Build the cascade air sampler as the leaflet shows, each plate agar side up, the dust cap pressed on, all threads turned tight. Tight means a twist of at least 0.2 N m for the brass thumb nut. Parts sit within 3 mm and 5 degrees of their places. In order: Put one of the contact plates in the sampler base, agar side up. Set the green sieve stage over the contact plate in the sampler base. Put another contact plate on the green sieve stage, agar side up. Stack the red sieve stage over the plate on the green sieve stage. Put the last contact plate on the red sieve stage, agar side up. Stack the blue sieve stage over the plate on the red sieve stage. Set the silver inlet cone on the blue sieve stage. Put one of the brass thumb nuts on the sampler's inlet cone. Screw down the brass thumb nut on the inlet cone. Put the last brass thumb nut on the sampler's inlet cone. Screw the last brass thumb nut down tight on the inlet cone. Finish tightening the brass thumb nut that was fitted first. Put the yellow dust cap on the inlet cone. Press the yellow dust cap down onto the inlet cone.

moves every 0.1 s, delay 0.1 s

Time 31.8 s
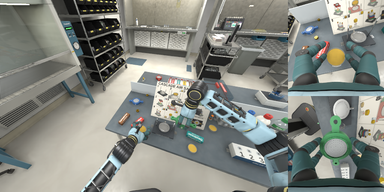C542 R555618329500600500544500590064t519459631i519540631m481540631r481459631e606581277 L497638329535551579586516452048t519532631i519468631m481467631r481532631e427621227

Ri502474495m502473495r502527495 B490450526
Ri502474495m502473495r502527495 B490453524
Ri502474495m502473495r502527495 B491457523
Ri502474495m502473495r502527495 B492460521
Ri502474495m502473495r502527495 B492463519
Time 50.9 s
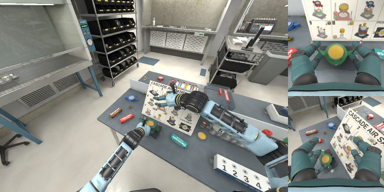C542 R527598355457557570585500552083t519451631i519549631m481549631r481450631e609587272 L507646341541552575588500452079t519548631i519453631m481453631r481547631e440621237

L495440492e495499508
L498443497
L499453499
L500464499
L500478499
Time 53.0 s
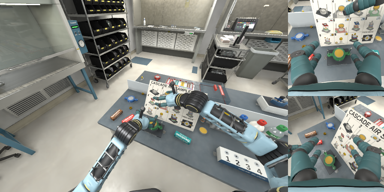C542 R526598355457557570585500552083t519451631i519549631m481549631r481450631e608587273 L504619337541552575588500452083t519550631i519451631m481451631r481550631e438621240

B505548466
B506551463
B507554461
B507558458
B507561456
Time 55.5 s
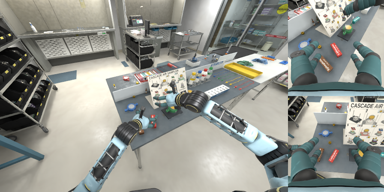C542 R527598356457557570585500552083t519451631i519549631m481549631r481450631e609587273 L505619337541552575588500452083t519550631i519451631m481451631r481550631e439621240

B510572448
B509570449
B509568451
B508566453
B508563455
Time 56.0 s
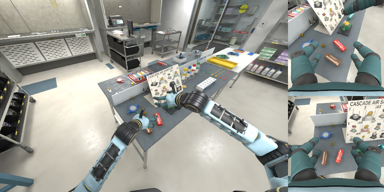C542 R527598355458557570585500552083t519451631i519549631m481549631r481450631e609587273 L505619337541552575588500452083t519550631i519451631m481451631r481550631e439621240

B507561456
B507558458
B507555460
B507551463
B506548466
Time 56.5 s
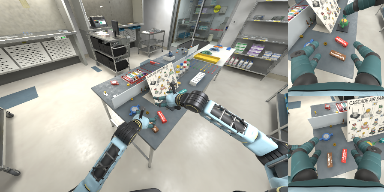C542 R527598355458557570585500552083t519451631i519549631m481549631r481450631e609587273 L505619337541552575588500452083t519550631i519451631m481451631r481550631e439621240

B505544468
B504541471
B504537473
B503533476
B503529479
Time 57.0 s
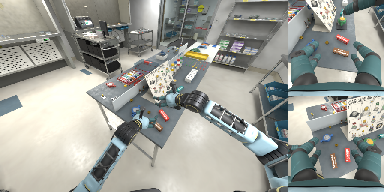C542 R527598355458557570585500552083t519451631i519549631m481549631r481450631e609587272 L505619337541552575588500452083t519550631i519451631m481451631r481550631e439621240

B502525482
B502521485
B502517488
B501513491
B501508494
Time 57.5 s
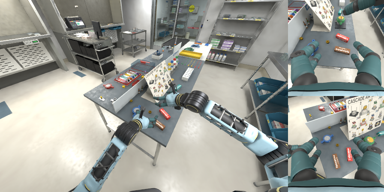C542 R527598355458557570585500552083t519451631i519549631m481549631r481450631e609587272 L505619337541552575588500452083t519550631i519451631m481451631r481550631e439621240

hold
hold
hold
B501501499
B503505497
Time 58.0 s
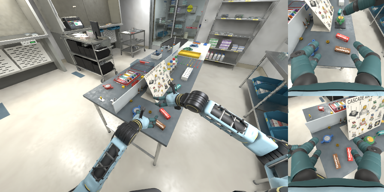C542 R527598355457557570585500552083t519451631i519549631m481549631r481450631e609587272 L505619337541552575588500452083t519550631i519451631m481451631r481550631e439621240

B506511493
B510518488
B514525483
B518531478
B521537474
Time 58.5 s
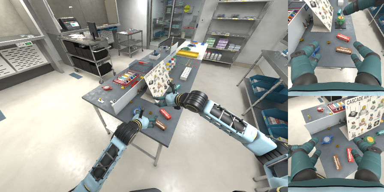C542 R526598356457557570585500552083t519451631i519549631m481549631r481450631e607587273 L504619337541552575588500452083t519550631i519451631m481451631r481550631e438621240

B524542471
B527547468
B531551464
B533555461
B535558459
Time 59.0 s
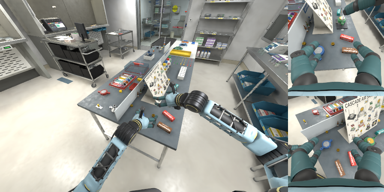C542 R526598356457557570585500552083t519451631i519549631m481549631r481450631e608587273 L504619337541552575588500452083t519550631i519451631m481451631r481550631e438621241

B537561458
B539563456
B539564455
B539565454
B539565454
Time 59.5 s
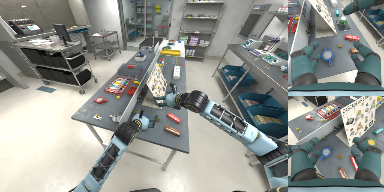C542 R527598356457557570585500552083t519451631i519549631m481549631r481450631e609587273 L505619337541552575588500452083t519550631i519451631m481451631r481550631e439621240

B539564454
B539563456
B537561457
B535558459
B533555461
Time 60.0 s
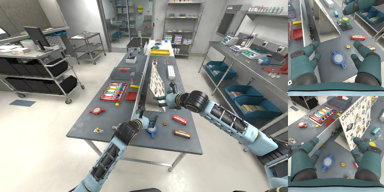C542 R527598355458557570585500552083t519451631i519549631m481549631r481450631e609587273 L505619337541552575588500452083t519550631i519451631m481451631r481550631e439621240

B531552464
B528547467
B524542471
B521536475
B518531479
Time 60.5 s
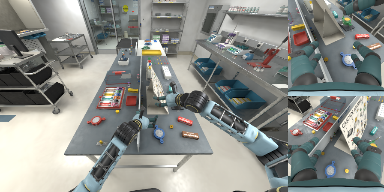C542 R527598355458558570585500552083t519451631i519549631m481549631r481450631e610587272 L505619337541552575588500452083t519550631i519451631m481451631r481550631e440621240

B514524483
B510518487
B506511492
hold
hold
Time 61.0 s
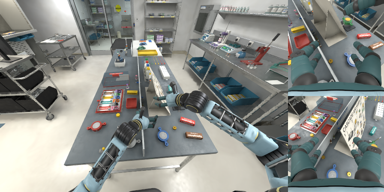C542 R527598355458558570585500552083t519451631i519549631m481549631r481450631e610587272 L505619337541552575588500452083t519550631i519451631m481451631r481550631e440621239

hold
L490503500498501503500
R497500499500500499500 L477507503496502506500
R488499493499497495500 L460512505494504511500
R478499486498494490500 L448515506491506514500
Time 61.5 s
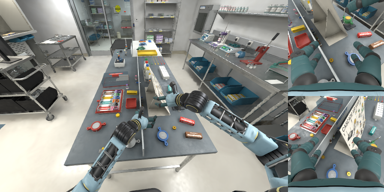C542 R526598355457557570585500552083t519451631i519549631m481549631r481450631e608587273 L502620337540554574587502451083t519550631i519451631m481451631r481550631e437620241

R465498476497489483500 L439519507489508518500
R455498469496485478500 L433521508487510519500e456485520
R445497463495481473500 L429522509487511520500e456482520
R440499459493477471500 L427523509486511519500e458479519
R437505457492473470500 L426523509486511519500
